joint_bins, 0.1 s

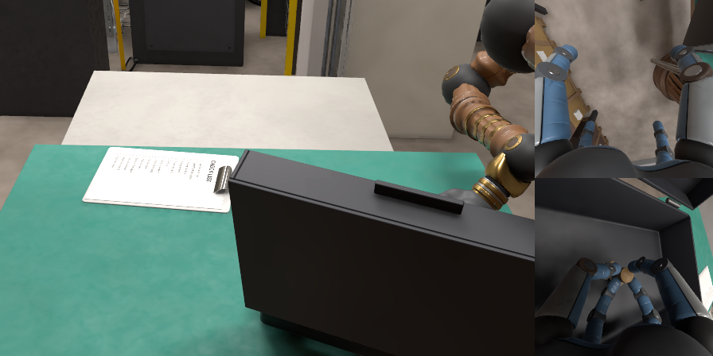R joints 33 40 -106 120 -2 -83 151, 564 130 75, 66 28 -69, 41 -91 2, 25, tips 0 -21 178, 24 0 179, 0 24 179, -21 0 178. L joints -7 92 90 122 -87 -93 3, 420 613 278, 10 -3 -99, 47 -88 7, 195, tips 0 110 179, 110 0 179, 0 -110 179, -110 0 179. Torso joints 403. Camera 885 918 814, -6 -82 -56, -100 4 5

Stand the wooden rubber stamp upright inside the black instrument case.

128 128 128 128 128 128 128 35 128 128 128 129 128 128 128 129 128 126 128 128 128 128 128 128 128 128 128 255 128 128 128 128 128 128 128 128 128 128 128 128 128
